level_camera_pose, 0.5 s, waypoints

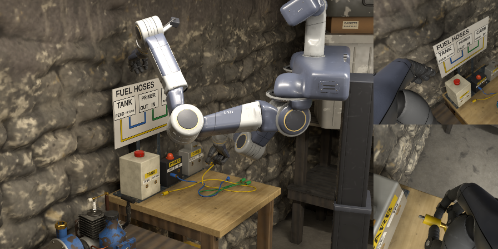R 103 858 2292, -47 88 -6, 61 38 70, 2, tips 18 34 106, 19 58 107, 7 45 62, -10 43 56, -22 42 50. L -110 324 1725, 25 89 38, 58 17 -79, 96, tips 15 12 123, 21 -106 124, 4 -106 125, -13 -107 122, -28 -104 102. Base. Camera 907, 0 28 96, 100 0 0
R526715823453588494561538570002t500500500i500500500m500500500r500500500l500500500 L472581681525589538558517421096t500500500i500500500m500500500r500500500l500500500 B500500500

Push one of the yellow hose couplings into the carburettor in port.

R521715826456589491560537570000t501509496i501491496l501500500
